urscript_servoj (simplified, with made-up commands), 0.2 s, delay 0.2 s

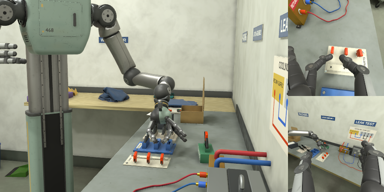R joints -14 45 30 116 -65 35 122, 455 -264 436, 42 91 -7, 89 -40 20, 126, tips 0 -75 145, 23 74 147, 0 74 147, -23 74 147. L joints -1 27 3 93 -58 -30 111, 543 257 96, 51 -42 -75, -68 -74 -5, 16, tips 0 18 145, 23 -103 129, 0 -16 147, -23 -102 130. Torso joints 906. Base. Camera 1595 -495 477, -83 53 -15, 54 84 0
right: servoj([-0.2414, 0.7855, 0.5275, 2.0314, -1.1398, 0.6061, 2.1250])
right: rq_move(0)
right: set_thumb([0.000, -0.075, 0.145])
right: set_index([0.023, 0.074, 0.147])
right: set_middle([0.000, 0.074, 0.147])
right: set_ring([-0.023, 0.074, 0.147])
left: servoj([-0.0150, 0.4654, 0.0529, 1.6257, -1.0135, -0.5243, 1.9441])
left: rq_move(223)
left: set_thumb([0.000, 0.018, 0.145])
left: set_index([0.023, -0.103, 0.129])
left: set_middle([0.000, -0.016, 0.147])
left: set_ring([-0.023, -0.102, 0.130])
set_torso([0.906])
set_base([0.000, 0.000, 0.0000])

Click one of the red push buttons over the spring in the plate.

right: servoj([-0.2447, 0.7840, 0.5312, 2.0341, -1.1406, 0.6075, 2.1248])
left: servoj([0.1074, 0.4244, -0.0283, 1.4605, -0.9461, -0.5451, 1.8619])
left: set_index([0.023, -0.102, 0.129])
left: set_middle([0.000, -0.015, 0.147])
set_base([0.000, 0.000, -0.0001])
